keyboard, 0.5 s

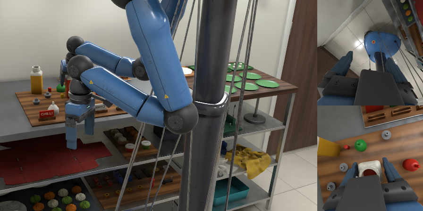R -361 596 1684, -20 88 43, 90 -1 43, 69. L -201 559 1072, 0 100 0, 34 0 94, 94. Base. Camera 673, 3 38 93, 100 -7 0

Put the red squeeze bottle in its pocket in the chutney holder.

R> f4 x20
